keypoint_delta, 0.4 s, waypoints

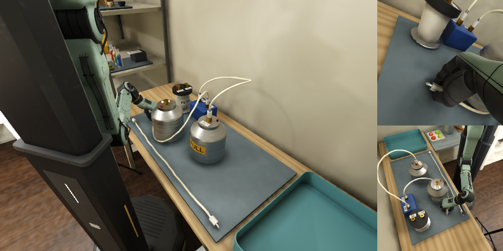R -231 680 970, 0 100 9, 100 -1 7, 17, tips 20 37 149, 31 73 150, 8 74 150, -13 48 79. Base. Camera 712, -1 61 79, 100 2 0

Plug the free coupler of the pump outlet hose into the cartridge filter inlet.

R482468498538501494505498496t502516495i499491498m499492497r500500494 B500500500
